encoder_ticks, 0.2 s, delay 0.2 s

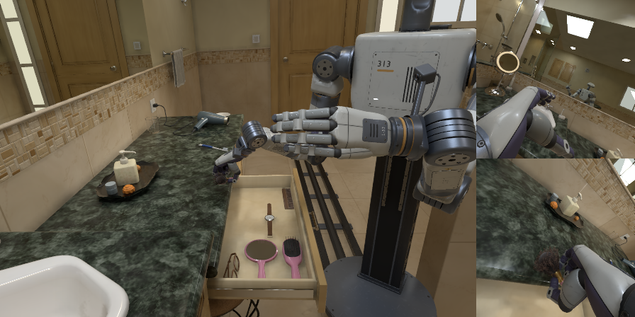R joints -9 10 23 124 -20 -97 50, 352 -475 201, -2 -4 -100, 25 -97 3, 4, tips 18 33 106, 18 60 108, 6 45 63, -10 43 56, -22 42 51. L joints 38 -12 0 94 58 -67 16, 621 -49 550, -3 -96 -26, -89 15 -42, 96, tips 15 12 123, 21 -106 124, 4 -106 125, -13 -107 122, -28 -104 102. Torso joints 697. Base. Camera 1070 184 713, -71 -59 -39, -62 78 -5
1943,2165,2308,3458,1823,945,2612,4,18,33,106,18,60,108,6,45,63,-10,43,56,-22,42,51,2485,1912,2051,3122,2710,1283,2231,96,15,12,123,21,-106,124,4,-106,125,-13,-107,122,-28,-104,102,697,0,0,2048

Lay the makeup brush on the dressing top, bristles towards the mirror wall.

2074,2192,2294,3319,1729,852,2724,0,19,40,103,20,51,103,6,45,63,-10,44,56,-21,41,52,2486,1912,2052,3123,2710,1282,2232,96,15,12,123,21,-106,124,4,-106,125,-13,-107,122,-28,-104,102,697,0,0,2048
